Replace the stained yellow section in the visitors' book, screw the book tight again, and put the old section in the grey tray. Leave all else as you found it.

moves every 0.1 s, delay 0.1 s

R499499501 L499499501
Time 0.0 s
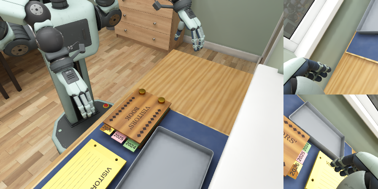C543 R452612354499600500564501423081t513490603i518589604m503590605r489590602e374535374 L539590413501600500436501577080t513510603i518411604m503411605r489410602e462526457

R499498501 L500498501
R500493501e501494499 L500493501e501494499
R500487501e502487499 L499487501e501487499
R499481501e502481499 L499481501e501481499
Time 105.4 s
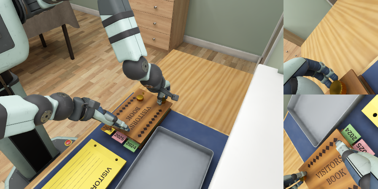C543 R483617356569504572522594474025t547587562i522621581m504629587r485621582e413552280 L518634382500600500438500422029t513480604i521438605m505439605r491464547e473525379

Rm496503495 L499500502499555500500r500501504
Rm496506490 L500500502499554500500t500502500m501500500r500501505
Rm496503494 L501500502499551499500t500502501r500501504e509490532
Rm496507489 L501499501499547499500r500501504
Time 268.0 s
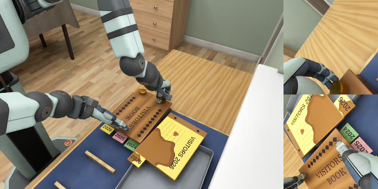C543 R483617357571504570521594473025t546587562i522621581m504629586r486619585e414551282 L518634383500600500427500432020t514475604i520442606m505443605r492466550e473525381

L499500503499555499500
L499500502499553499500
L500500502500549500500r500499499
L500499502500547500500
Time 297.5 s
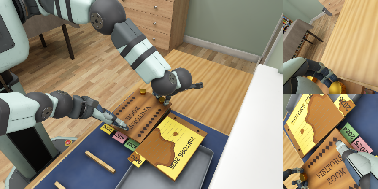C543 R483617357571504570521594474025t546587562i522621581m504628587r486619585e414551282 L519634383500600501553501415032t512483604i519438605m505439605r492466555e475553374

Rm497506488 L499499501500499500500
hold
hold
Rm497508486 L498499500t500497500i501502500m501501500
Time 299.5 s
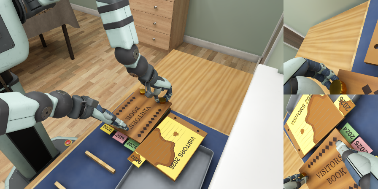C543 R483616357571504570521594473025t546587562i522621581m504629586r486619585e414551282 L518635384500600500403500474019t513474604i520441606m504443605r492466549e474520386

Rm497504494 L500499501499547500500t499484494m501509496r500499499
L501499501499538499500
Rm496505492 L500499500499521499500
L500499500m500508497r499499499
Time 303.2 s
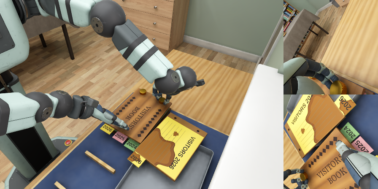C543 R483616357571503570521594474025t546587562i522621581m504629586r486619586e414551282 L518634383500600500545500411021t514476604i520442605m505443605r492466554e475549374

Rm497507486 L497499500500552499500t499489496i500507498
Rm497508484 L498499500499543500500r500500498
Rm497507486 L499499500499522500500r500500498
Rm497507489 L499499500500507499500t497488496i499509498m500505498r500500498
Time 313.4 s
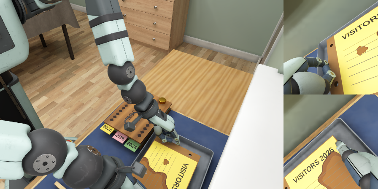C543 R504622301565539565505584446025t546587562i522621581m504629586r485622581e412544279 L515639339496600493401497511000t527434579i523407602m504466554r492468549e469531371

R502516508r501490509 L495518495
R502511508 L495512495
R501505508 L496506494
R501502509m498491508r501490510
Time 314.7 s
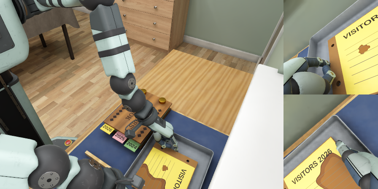C543 R503628300564538566506584446023t546587562i522621581m503624590r485618586e412548279 L516645340497600492401498512000t527434579i527411603m504466554r492468549e471535371

R495499498m497496503 L502500505i505505501
R496498498m497498502 L501500504i503505501
R497497499m498499501r501497503 L500499504i501503500
R498492500m499501500r501498502 L500494503i499500500
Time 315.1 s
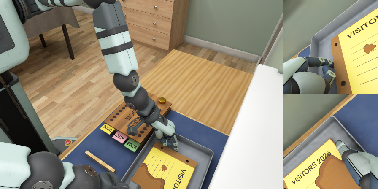C543 R502628299564537567507585448022t546587562i522621581m501622592r484615588e410548277 L517645341496600492401497513000t527434579i532414604m504466554r492468549e472535373

R498486500m502505495r501499501 L500487502i498499499
R497477500m503506494r500506494 L499476502i497495499
R495469501m503505495r500508493 L497468503i496494499
R491463505m501503497r500506494 L492463505i495495499
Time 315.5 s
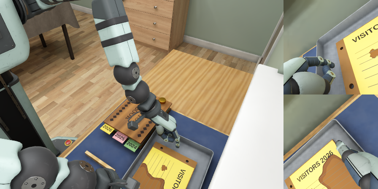C543 R501619299565536567507585448025t546587562i522621581m503628587r485619585e408541275 L517636342496600492401497513000t527434579i528410603m504466554r492468549e470526375

R487462508r500503497 L488462509i496498499
R480462513r500502497 L481461514
R475463517r500502497 L476462517
R476469516 L477469515
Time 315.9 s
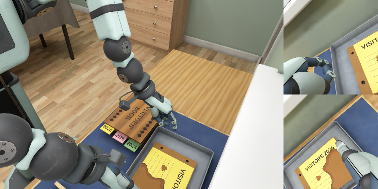C543 R494603304565536567507585448025t546587562i522621581m503629586r485621583e401528272 L509620347496600492401497513000t527434579i525408602m504466554r492468549e465510381

R482478512 L482478512
R491489506 L491488507
R498496502r500502497
L500500500
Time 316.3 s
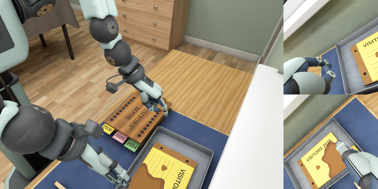C543 R489597307565536567507585448025t546587562i522621581m503629586r485620584e397524271 L505614350496600492401497513000t527434579i525408602m504466554r492468549e461504384

hold
R498499501r500502497
hold
hold
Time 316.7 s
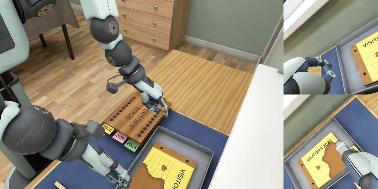C543 R489597307565536568507585448025t546587562i522621581m503629586r485620585e397524271 L505614350495600492401496513000t527434579i525408602m504466554r492468549e461504384

hold
hold
L499499501
hold
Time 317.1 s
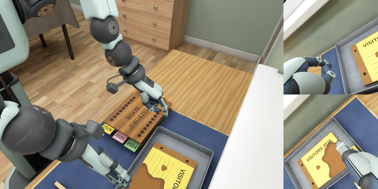C543 R489597307565536568507585448025t546587562i522621581m503629586r485620585e397524271 L505614350495600492401496513000t527434579i525408602m504466554r492468549e461504384

hold
hold
hold
hold
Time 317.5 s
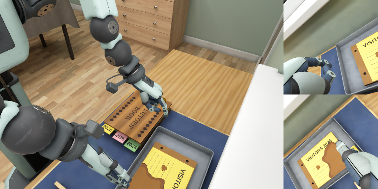C543 R489597307565536568507585448025t546587562i522621581m503629586r485620585e397524271 L505614350495600492401496513000t527434579i525408602m504466554r492468549e461504384

hold
hold
hold
hold
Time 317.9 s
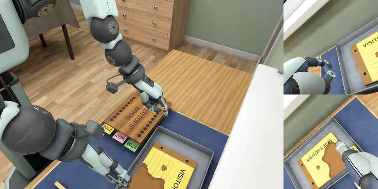C543 R489597307565536568507585448025t546587562i522621581m503629586r485620585e397524271 L505614350495600492401496513000t527434579i525408602m504466554r492468549e461504384

hold
hold
hold
hold
hold
hold
hold
hold
hold
hold
hold
hold
hold
hold
hold
hold
hold
hold
hold
hold
hold
hold
Rr500502497
hold
hold
hold
Rr500502497
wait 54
Rr500501498
hold
hold
hold
hold
Rr500502497
hold
hold
hold
hold
hold
hold
hold
hold
hold
hold
hold
hold
hold
hold
hold
hold
hold
hold
hold
hold
hold
hold
hold
hold
hold
hold
hold
hold
hold
hold
hold
hold
hold
hold
hold
hold
hold
hold
hold
hold
hold
hold
hold
hold
hold
hold
hold
hold
hold
hold
hold
hold
hold
done
